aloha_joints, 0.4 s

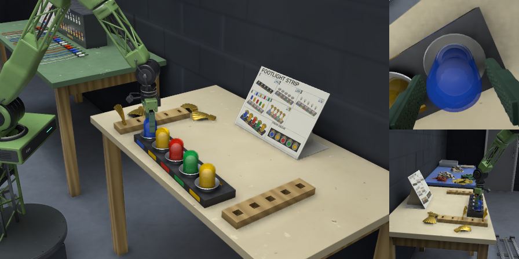R joints -1 29 119 -1 33 155, 718 13 86, 0 0 -100, -45 89 0, 75. Torso joints 547. Base. Camera 1223 -1720 959, -16 88 -44, 98 18 0
[-0.021, 0.498, 2.074, -0.009, 0.569, 2.707, 0.73, 0.547, 0.000, 0.000, 0.000]

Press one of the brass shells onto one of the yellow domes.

[-0.022, 0.436, 2.040, 0.006, 0.665, 2.635, 0.73, 0.547, 0.000, 0.000, 0.000]
